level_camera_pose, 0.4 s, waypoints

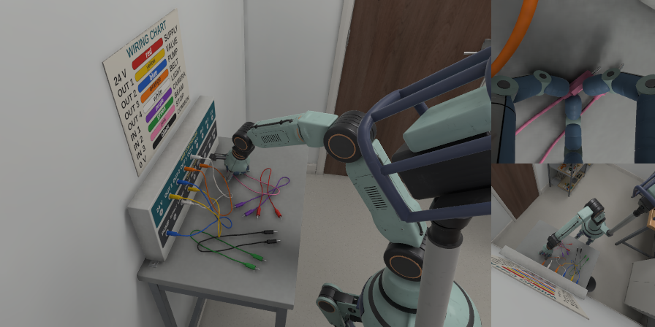R -69 825 925, -25 92 31, 42 -19 89, 13, tips 0 -13 133, 16 10 131, -10 6 133. Base. Camera 829, -1 64 77, 100 2 0
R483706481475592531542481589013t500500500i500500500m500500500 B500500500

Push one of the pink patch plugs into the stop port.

R483706482476592531542482589000t500508496i491495497m508495494
